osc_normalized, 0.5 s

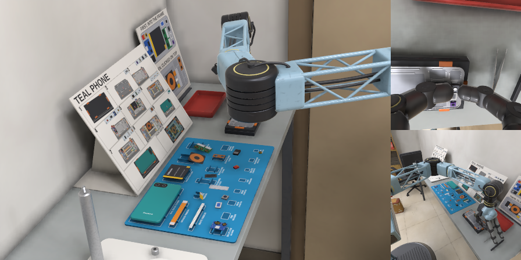R 610 -265 27, -10 -13 -99, -4 -99 13, 5, tips 0 -15 158, 30 121 160, 0 13 160, -30 119 162. Camera 318 1273 759, 27 -85 -46, -96 -27 -7

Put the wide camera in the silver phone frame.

[0.016, 0.014, -0.007, 0.005, -0.005, 0.000, 0.97, 0.000, 0.000, 0.000, 0.000, 0.000, 0.000, 0.000, 0.000, 0.000, 0.000, 0.000, 0.000]
